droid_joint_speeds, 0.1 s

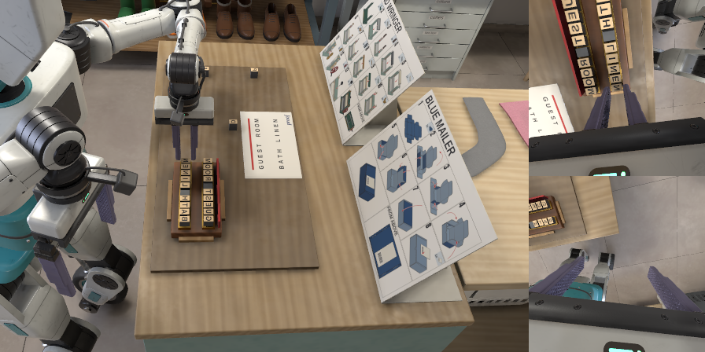R joints 143 49 -103 110 -48 104 -117, 329 -212 1177, 0 0 -100, 0 -100 0, 128. L joints 83 58 -71 132 96 -101 3, 330 214 965, 0 -2 -100, -94 -33 0, 25. Torso joints 351. Base. Camera 639 -565 1893, -9 64 -76, 96 25 10

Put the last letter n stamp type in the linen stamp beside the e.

[0.00, 0.00, 0.00, 0.01, 0.00, 0.00, 0.01, 0.00, 0.93, -0.11, -0.26, -0.38, 0.72, -0.08, -0.05, 0.49, 0.001, 0.000, 0.000, 0.00]
